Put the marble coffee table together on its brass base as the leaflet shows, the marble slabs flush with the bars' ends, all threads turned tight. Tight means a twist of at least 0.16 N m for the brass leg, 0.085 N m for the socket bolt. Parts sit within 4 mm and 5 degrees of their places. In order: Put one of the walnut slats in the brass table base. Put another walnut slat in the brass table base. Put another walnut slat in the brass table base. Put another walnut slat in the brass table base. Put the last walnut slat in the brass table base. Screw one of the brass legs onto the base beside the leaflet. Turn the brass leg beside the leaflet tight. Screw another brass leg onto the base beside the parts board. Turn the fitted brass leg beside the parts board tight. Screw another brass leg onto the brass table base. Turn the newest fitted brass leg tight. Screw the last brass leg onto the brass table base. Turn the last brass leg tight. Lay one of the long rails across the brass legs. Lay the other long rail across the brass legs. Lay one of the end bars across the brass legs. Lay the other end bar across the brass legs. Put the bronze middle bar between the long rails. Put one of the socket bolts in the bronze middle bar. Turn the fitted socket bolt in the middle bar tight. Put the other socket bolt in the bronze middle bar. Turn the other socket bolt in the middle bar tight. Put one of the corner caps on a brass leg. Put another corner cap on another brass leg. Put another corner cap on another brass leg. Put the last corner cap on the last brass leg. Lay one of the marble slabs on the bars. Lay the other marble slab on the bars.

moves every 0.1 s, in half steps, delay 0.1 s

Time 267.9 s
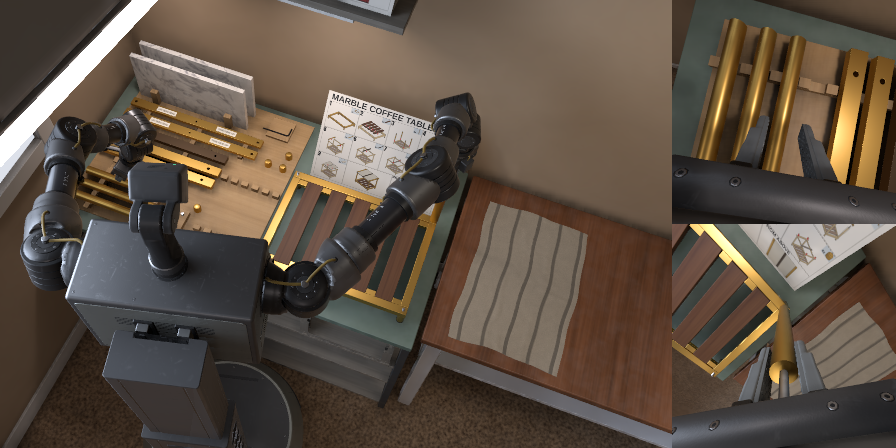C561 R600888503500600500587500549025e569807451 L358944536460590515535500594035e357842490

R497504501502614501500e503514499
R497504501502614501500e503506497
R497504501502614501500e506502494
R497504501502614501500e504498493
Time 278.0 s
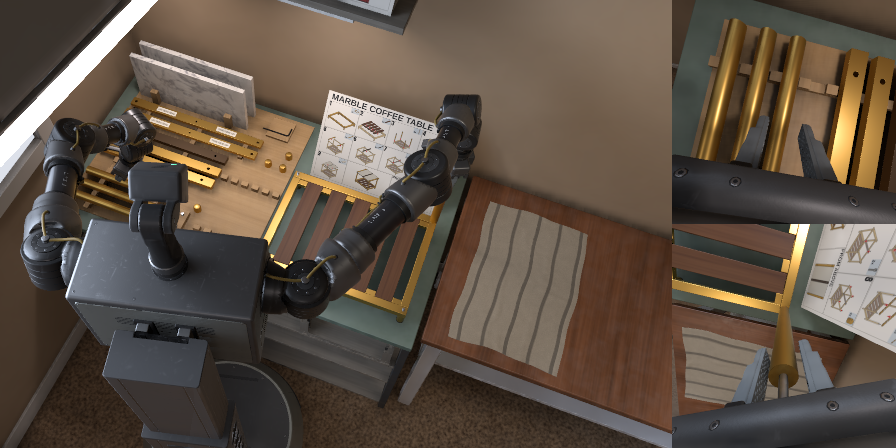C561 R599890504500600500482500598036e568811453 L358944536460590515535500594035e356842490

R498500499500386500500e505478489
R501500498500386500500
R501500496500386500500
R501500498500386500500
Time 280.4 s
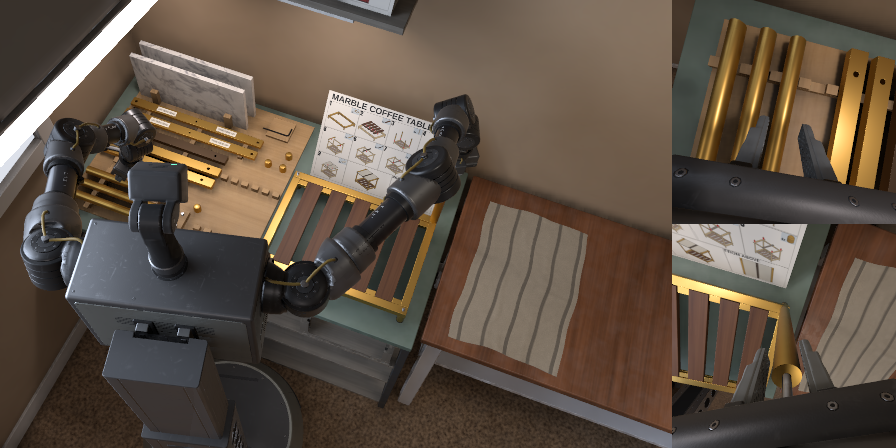C561 R599890504500600500597500525036e570805450 L358944536460590515535500594035e356843490

R500500500500386500500
R500498500500388500500
R498498499498392499481
R498500499498428499500
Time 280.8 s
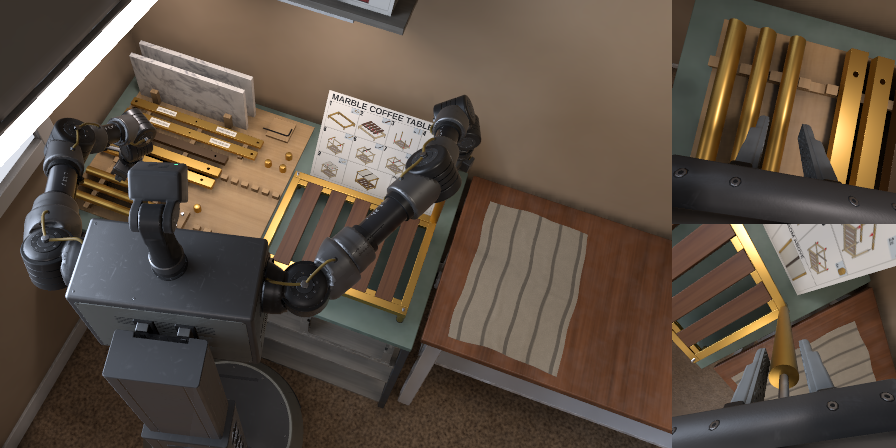C561 R600890504500600500550500587036e569804450 L358944536460590515535500594035e356842490

R500500500500472500500
R501500498500534500500
R502500501502584501500
R502500501502610501500
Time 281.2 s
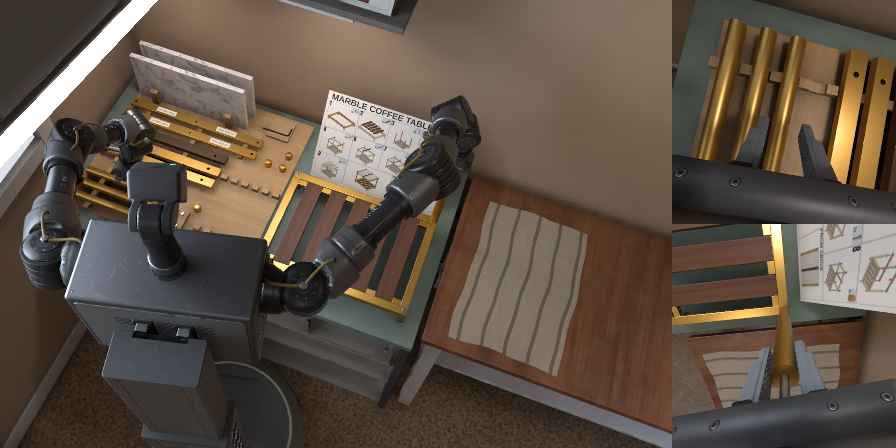C561 R599890504500600500537500593026e569803450 L358944536460590515535500594035e356843490

R500500500502616501500
R500500500500618500500
R500500500502616501500
R499500497502614501500
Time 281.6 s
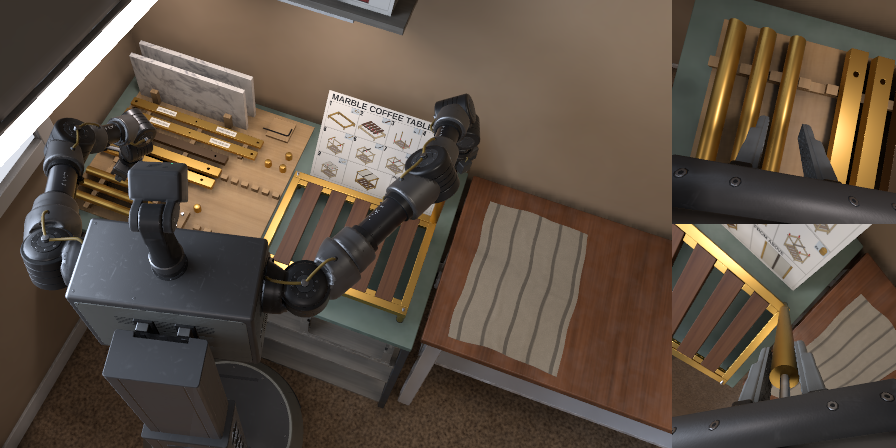C561 R599890504500600500589500546025e569807451 L358944536460590515535500594035e356842490

R499500497502614501500
R499500497500616500500e504506499
R497500497500614500500
R496500499501616498500e508494494
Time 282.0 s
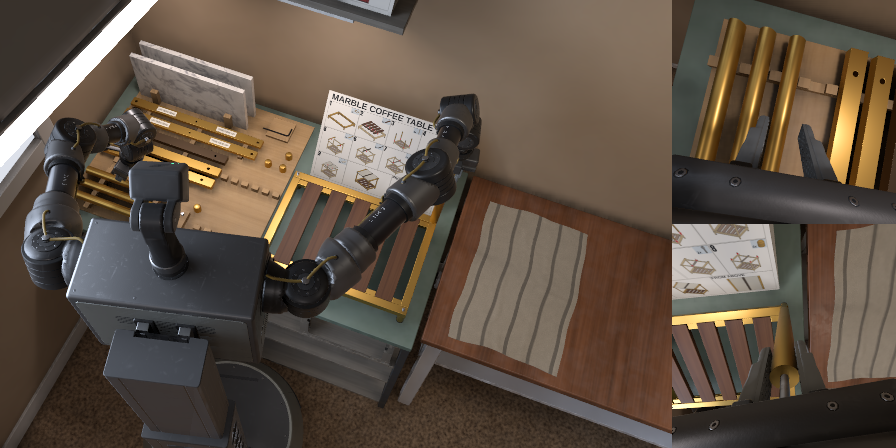C561 R600890504500600500595500469025e569809452 L358944536460590515535500594035e356843490

R496500499501616498500
R494500498501614498500e506498495
R494500498501616498500e506500495
R494500500500614500500e508496496
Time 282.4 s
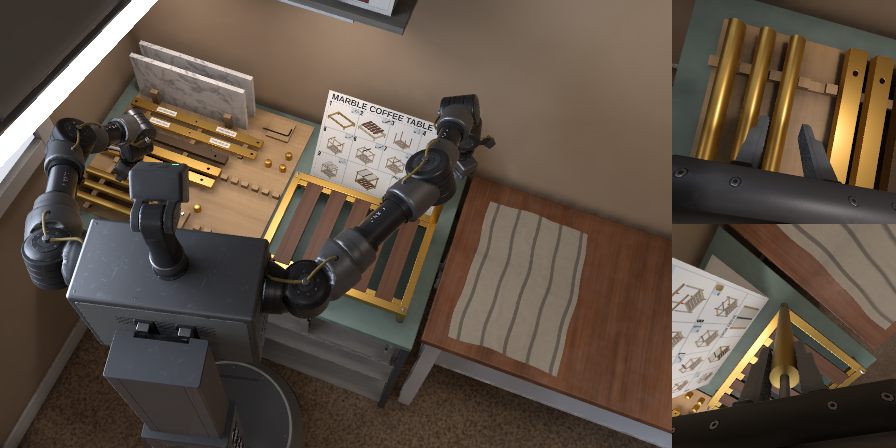C561 R600890504500600500542500409025e569809452 L358944536460590515535500594035e356843490

R494500500500614500500
R494500500501614498500e503500499
R493500502501614498500e503498499
R493500502503614499500e503496499
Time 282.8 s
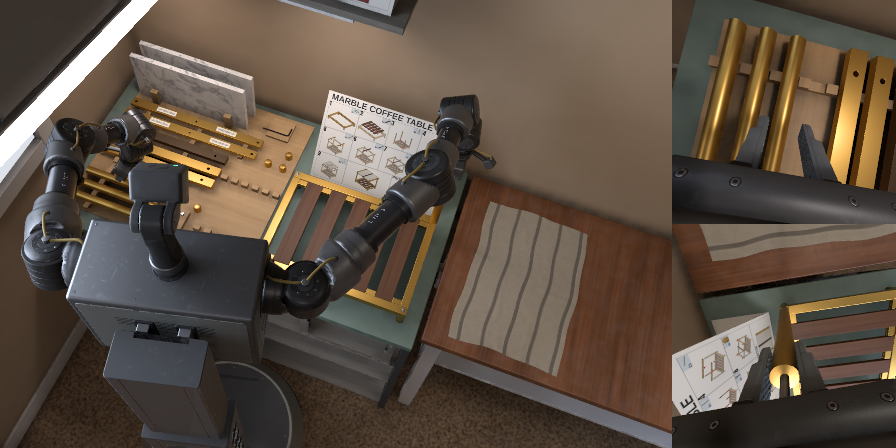C561 R600890503501600500455500411025e569809451 L358944536460590515535500594035e356842490

R495500503503616499500e500500500 Le498500499
R494500505503614499500e499500497
R494500505503614499500e497502497
R496500507503614499500e501498498
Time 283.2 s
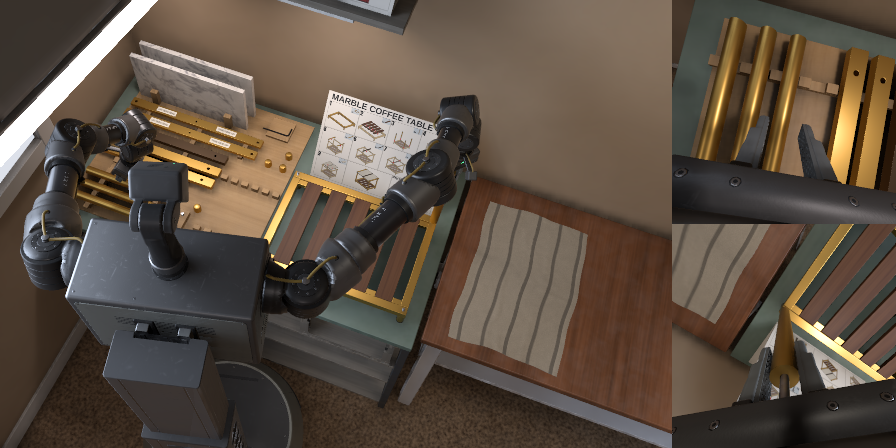C561 R600890503501600499408501462025e569810452 L358945535460590515535500594035e356843490

R496500505503612499500e499498497
R498500506501614498500e499498504
R498500506501616498500e497498503
R498500506501616498500e499498502
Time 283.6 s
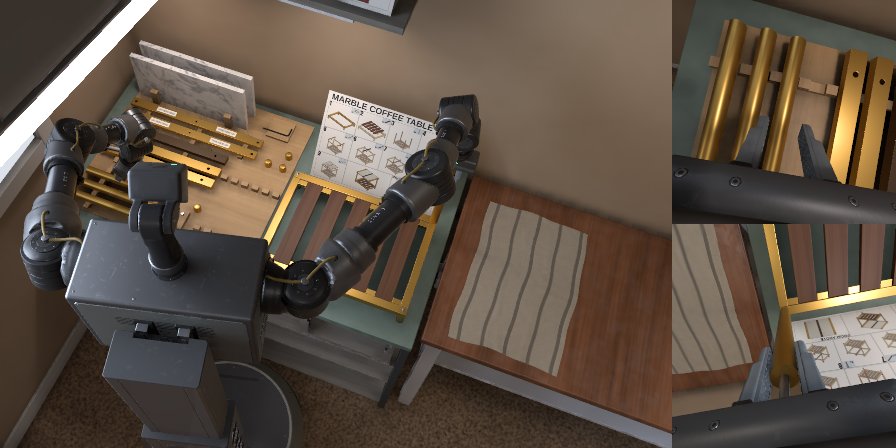C561 R599890503500600499413500550025e568810452 L358944536460590515535500594035e356843490

R500500506501612498500
R501500504501612498500
R501500504501608498500
R501500503501572498500
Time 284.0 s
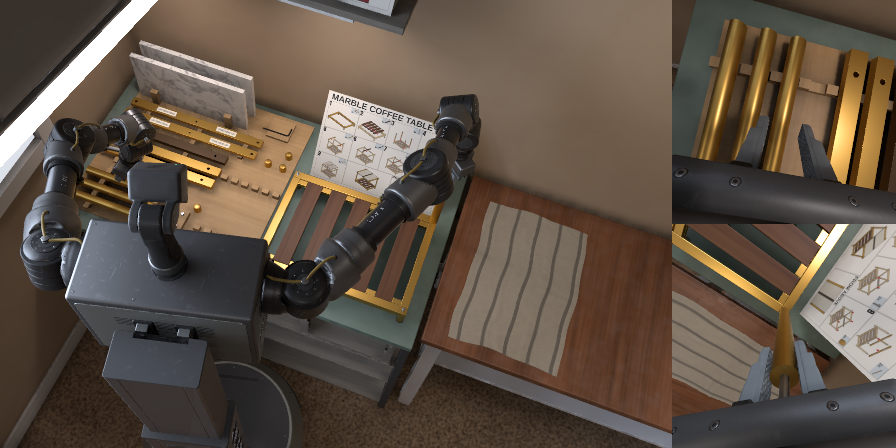C561 R599890503499600499475500597025e568812453 L357944536460590515535500594035e356843490

R501500503501528498500
hold
hold
R501500503501496498510
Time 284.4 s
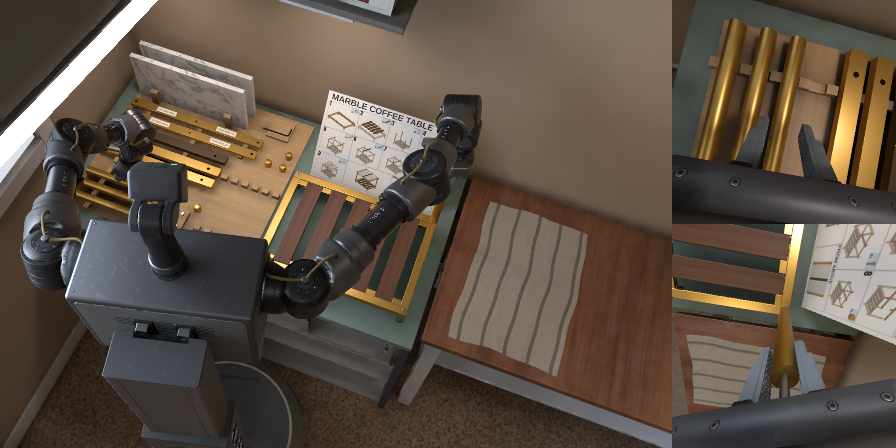C561 R599890503499600500496500600025e567812453 L357944536460590515535500594035e356843490

R501500503501484498500
R502500501501448498500
R502500501498410499500e506482495
R500500500498386499500 Le498498499
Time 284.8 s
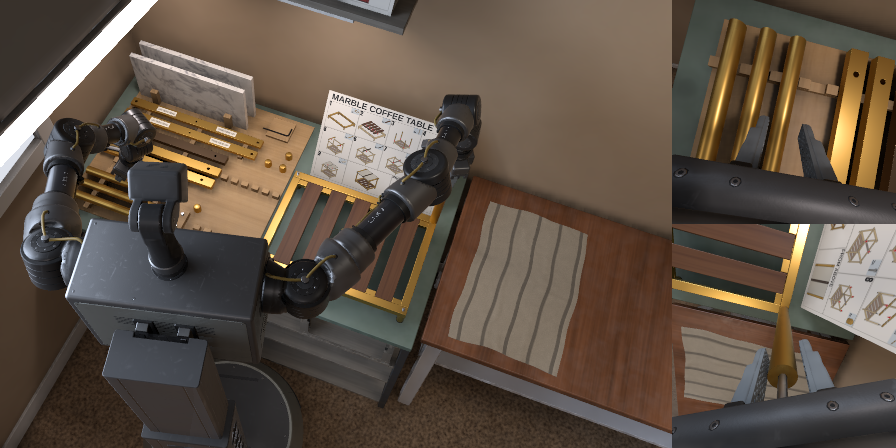C561 R599890504500600500473500596035e568811452 L358944536460590515535500594035e356843490

R498498499498382499500
R500498500500382500500
R501502498500384500500
R501500498500384500500e504490493
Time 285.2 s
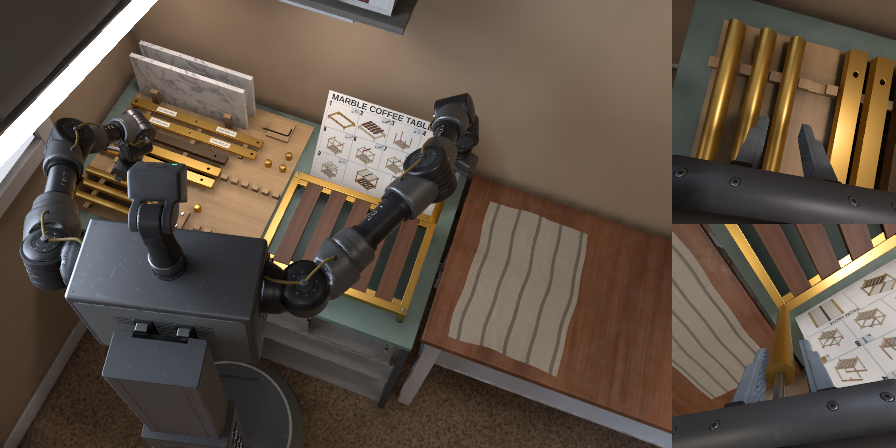C561 R599890504501600499416501555035e569807451 L357944536460590515535500594035e356842490

R500498500500384500500
R500500500500382500500e501498498
R500498500498382499500e499504502
R500500500498384499500
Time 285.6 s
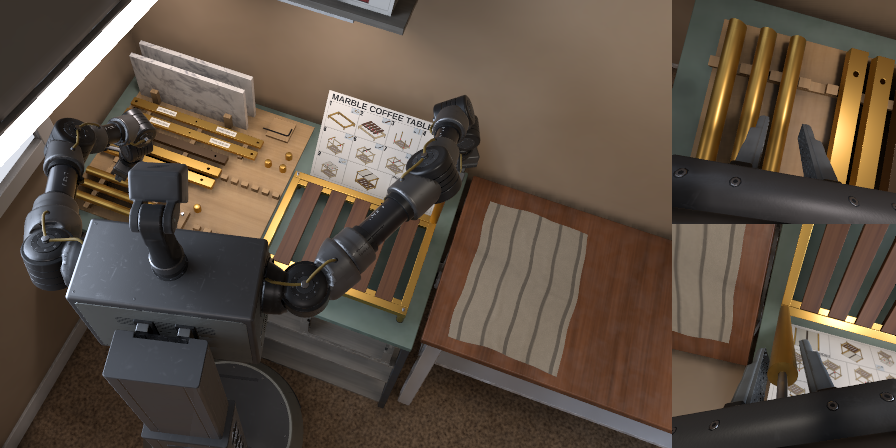C561 R599890504501600500406501466035e570805450 L358944536460590515535500594035e356843490

R500500500500382500500e503498497
R500500500500382500500e503500497
R500498500500382500500e500504500
R500500500498384499500
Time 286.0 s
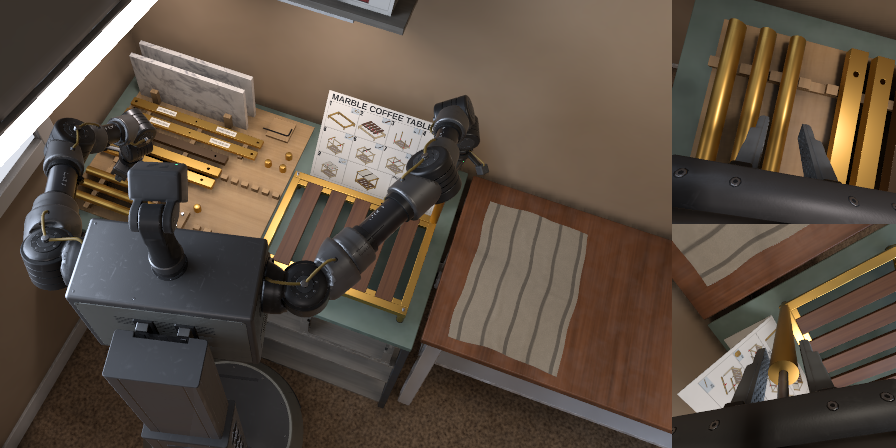C561 R600890504501600500462501408035e570805450 L358944536460590515535500594035e356842490

R498500499500382500500e501498498
R498498499500382500500e503502497
R500498500500390500476
R503500499500426500500e499506502
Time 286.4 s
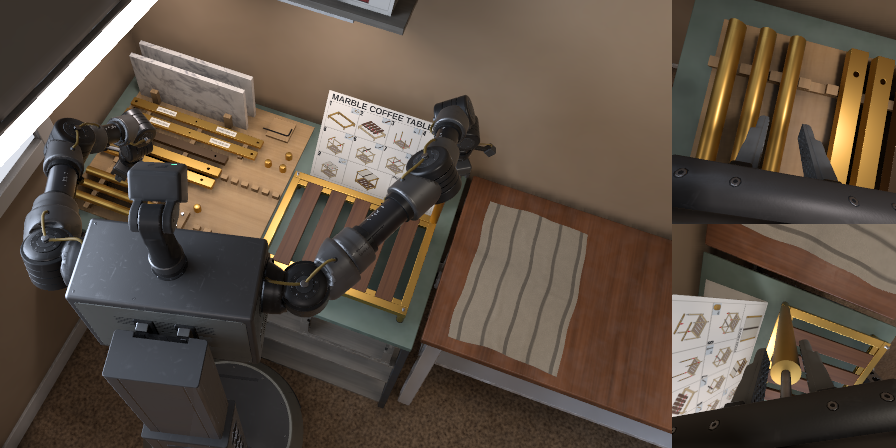C561 R599890504501600501533500405035e570805450 L357944536460590515535500594035e356843490

R501500498500470500500
R500500500500532500500
R497500501500578500500
R497500501500604500500
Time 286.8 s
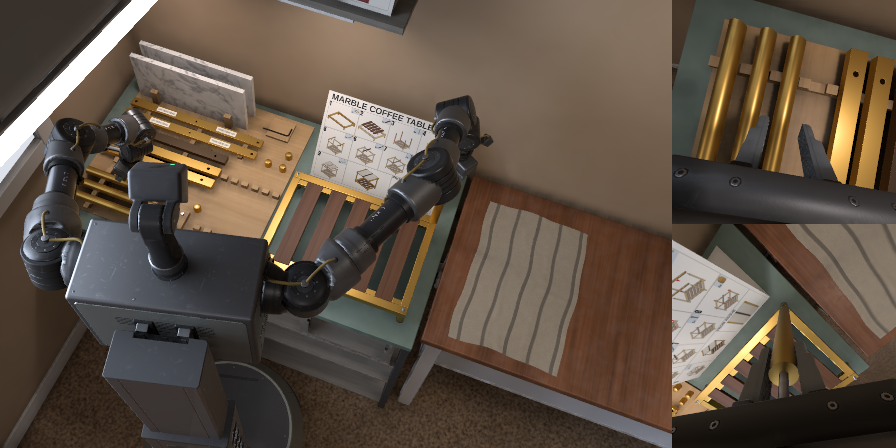C561 R600890503501600500547500412025e570807450 L358944536460590515535500594035e356842490

R497500501502608501500
R497500501502610501500e498504499
R499500502502608501500
R497500501502608501500e498502499
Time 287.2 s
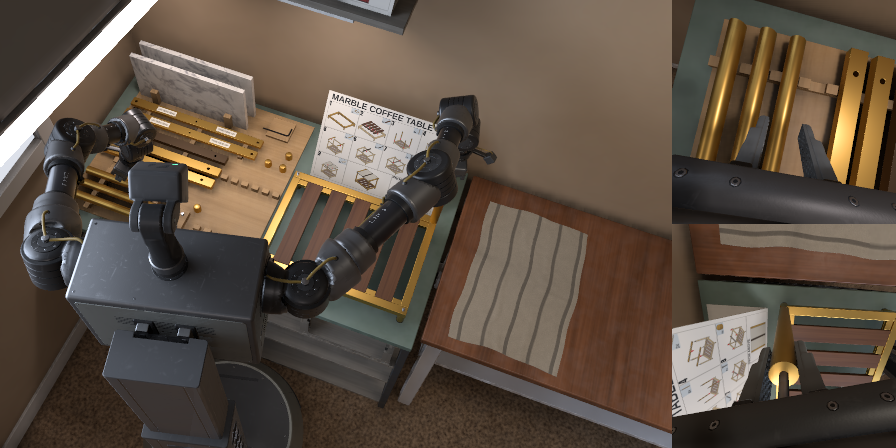C561 R600890503501600500484500401025e569809451 L358944536460590515535500594035e356842490

R497500501503608499500e500500500 L500504500
R497500501503608499500e503498499 L498518499e505510497
R500500500503612499500e499498496 L498538499501500498500
R500500500503612499500 L494558498
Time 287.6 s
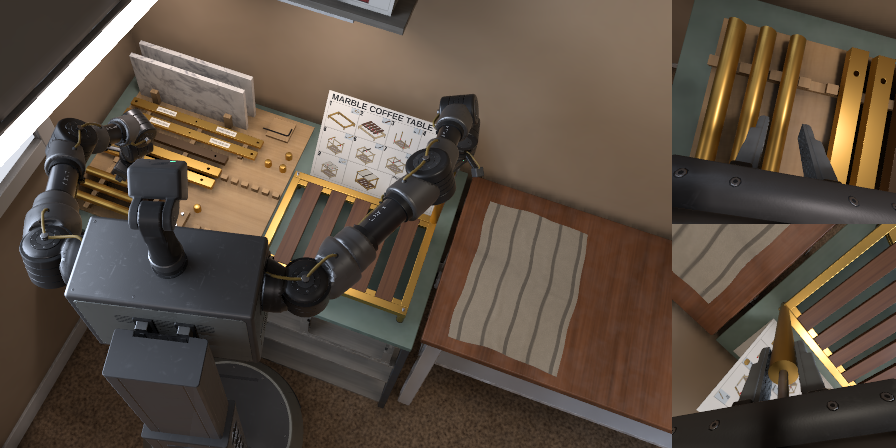C561 R599890504501600499416500446025e568809452 L358947536460590515535500594035e357845489

R500500500503610499500e504498495 L495558503
R498500499503610499500e506496494 L497554497
R499500497501612498500e503492497 L499538497500502500465
R497498497501612498500 L499520497
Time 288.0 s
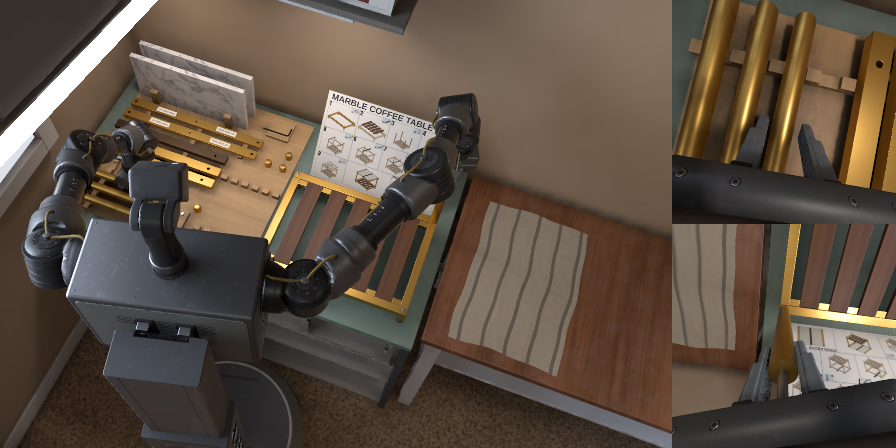C561 R600890504500600499400500509026e568809452 L357957536460591514534500594035e362852487

R496498499501610498500e503500497 L497508501
R499498502501610498500
R499498502501612498500e498500499
R497498501499610497500
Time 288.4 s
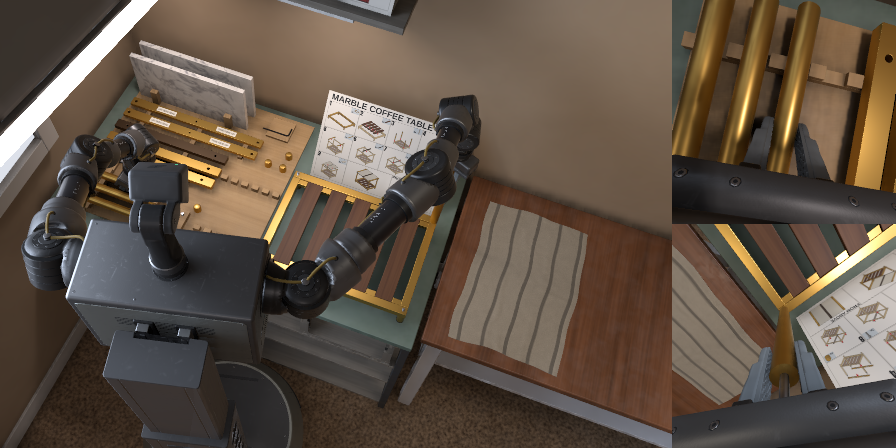C561 R600890503500600500434500575025e569810452 L357959536461591515535500594025e364854487

R497500501501602498500
R497500501500568500500
R499500502498530499500
hold
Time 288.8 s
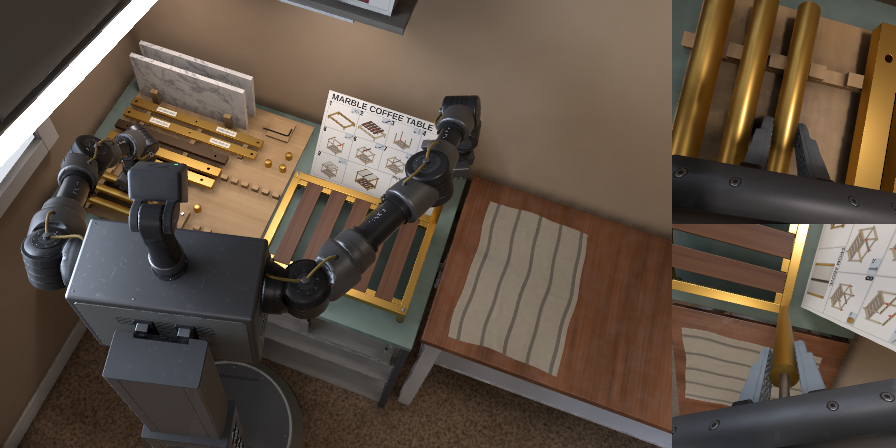C561 R599890503500600500492500600026e568811452 L357959536461591515535500594025e364854486

hold
hold
R499500502500502500521
hold
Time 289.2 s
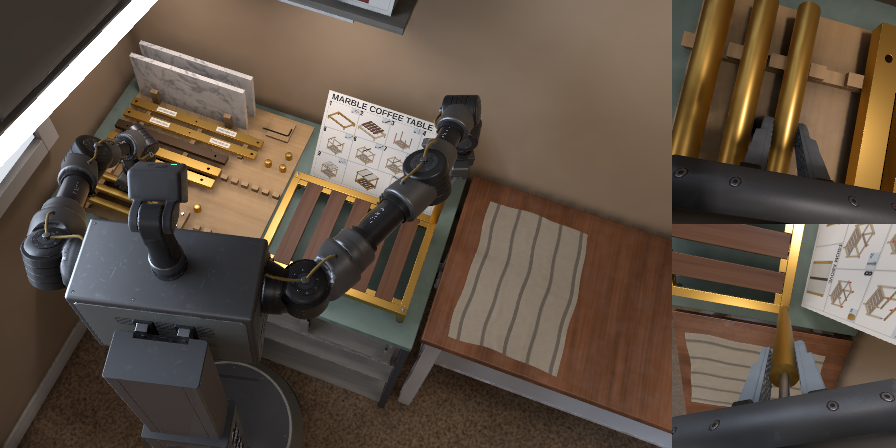C561 R600890503500600500495500600025e567812453 L357959536461591515535500594025e364854486

hold
hold
hold
hold
R498486499498496499500
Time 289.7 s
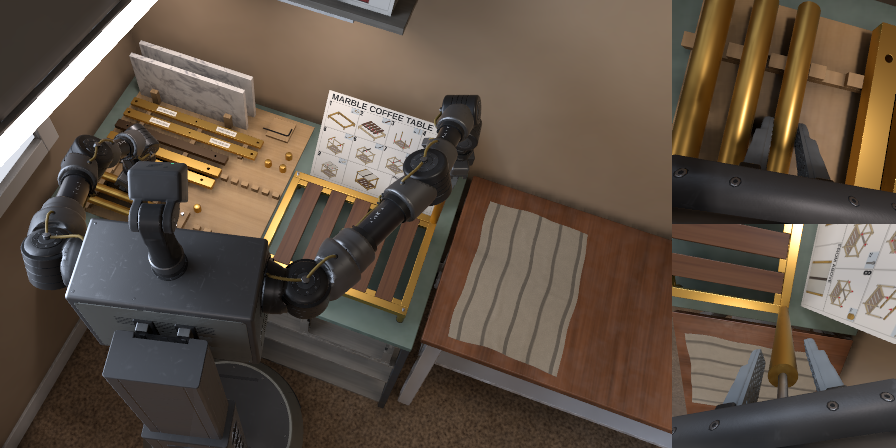C561 R600890504500600500496500600046e568812453 L357959536461591515535500594025e364854487

R498460499498486499500
R499430504500464500500e500446494
R497406503500436500500e494426492
R496396501501416498500e491414489
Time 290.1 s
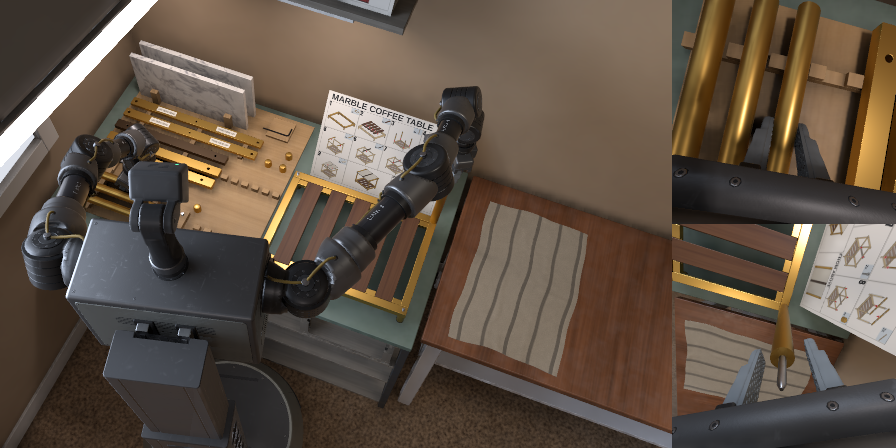C561 R600881504500600500479500598046e567807453 L357959536461591515535500594025e364854487

R490398505503410499500e490418486
R476430511508416496500e513434464
R454468526517424493500e540456439
R438498531524430491500e556484427 L498492499
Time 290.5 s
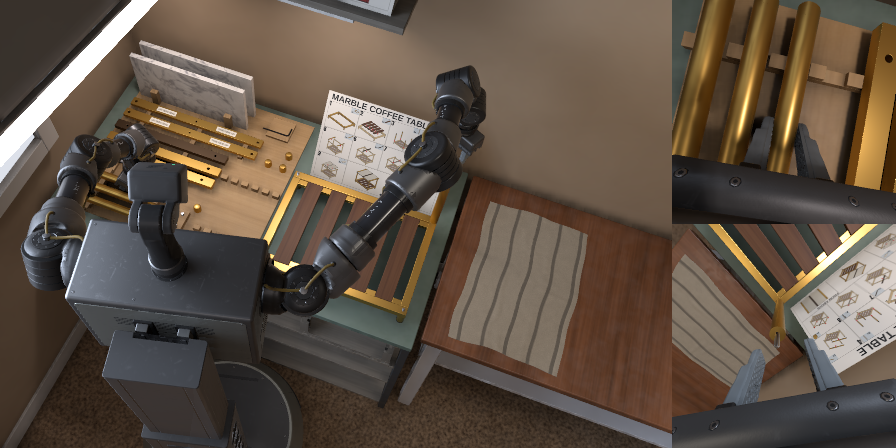C561 R596863505502600504427499568046e567791449 L357959536461591515535500594025e363854487

R425506533526430489500e550496432 L498466499
R415506530527428487500 L507436498499500497500
R410508520527426487500e538516453 L523410494498500493500
R408508513525424487500e533524460 L551408484496500486500
